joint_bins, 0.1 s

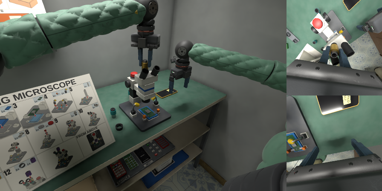R joints 111 89 -101 116 94 -99 27, 577 -602 932, 0 0 -100, 0 -100 0, 106. L joints 106 -12 -79 76 -78 100 -144, 619 -404 1098, 2 0 -100, -81 -59 -2, 29. Torso joints 513. Base. Camera 134 -60 1296, 70 -48 -52, -57 -82 0

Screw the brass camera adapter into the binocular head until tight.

128 128 128 128 128 128 128 245 127 128 129 128 128 128 122 45 128 128 128 128
